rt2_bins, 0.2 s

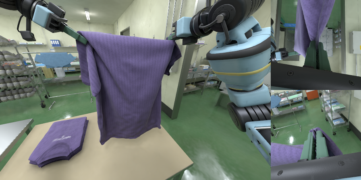R 561 -204 1499, 96 21 -20, 21 -98 1, 5. L 542 156 1489, 29 -77 -57, 96 24 16, 3. Base. Head -5 25. Camera 121 -8 1465, 90 -8 -42, -9 -100 0

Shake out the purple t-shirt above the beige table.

0 75 131 152 128 128 128 255 75 125 152 130 128 128 255 128 128 128 128 128
